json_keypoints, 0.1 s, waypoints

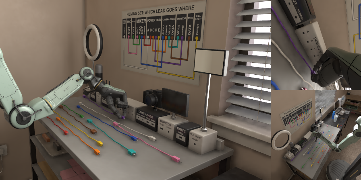R 661 26 840, 13 -55 -82, 99 13 7, 0, tips 18 43 148, 22 70 150, 8 52 77, -13 50 69. Base. Camera 209 -1006 1217, 44 87 -22, 89 -45 3
{"arm": {"points": [645.0, 92.6, 938.8, 651.2, 25.1, 839.3, 670.9, 27.7, 840.8], "thumb": [18.4, 42.5, 148.4], "index": [21.9, 69.6, 149.8], "middle": [8.3, 52.4, 76.8], "ring": [-13.2, 49.7, 68.9]}, "base": [0.0, 0.0, 0.000]}

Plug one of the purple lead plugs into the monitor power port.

{"arm": {"points": [642.9, 43.6, 978.3, 648.9, -24.0, 878.8, 668.7, -21.4, 880.2], "thumb": [20.3, 47.8, 147.3], "index": [21.9, 65.4, 148.6], "middle": [8.2, 52.3, 76.4], "ring": [-13.7, 51.1, 68.2]}}
